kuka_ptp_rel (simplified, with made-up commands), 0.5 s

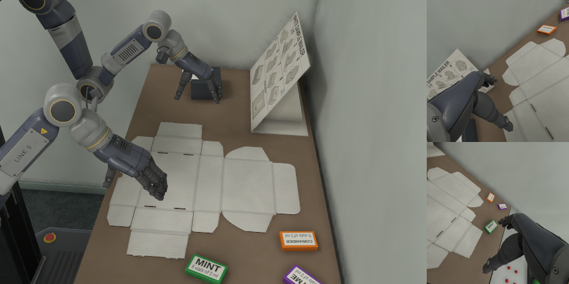R joints 74 42 -68 128 37 -98 23, 413 -264 228, 0 0 -100, 100 0 0, 96, tips 15 -12 123, 21 106 124, 4 106 125, -13 107 122, -28 104 102. L joints -4 26 -4 108 -3 -97 7, 511 152 192, 0 0 -100, -100 0 0, 96, tips 15 12 123, 21 -106 124, 4 -106 125, -13 -107 122, -28 -104 102. Torso joints 640. Base. Camera 595 -936 895, -2 78 -62, 100 6 4

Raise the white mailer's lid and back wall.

R: PTP_REL {A1 -0.04, A2 0.01, A3 0.00, A4 -0.06, A5 -0.01, A6 0.03, A7 0.00}
L: PTP_REL {A1 0.00, A2 0.02, A3 0.00, A4 -0.07, A5 0.00, A6 0.03, A7 0.00}
SET_base({forward 23.6, left -10.4, turn_left 0.54})
